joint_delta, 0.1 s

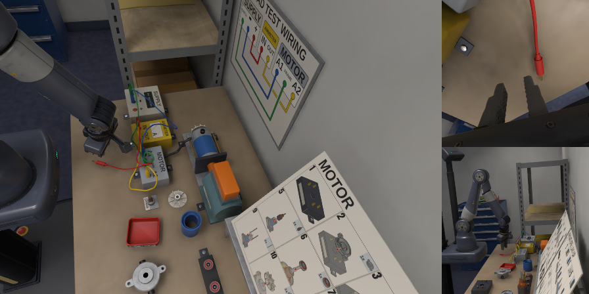R joints -1 30 123 27 39 9, 314 70 54, -14 28 -95, -52 -84 -17, 26. Torso joints 541. Base. Camera 430 -483 765, 28 53 -80, 94 -31 12

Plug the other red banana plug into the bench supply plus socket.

R537560446427601555500 B500500500
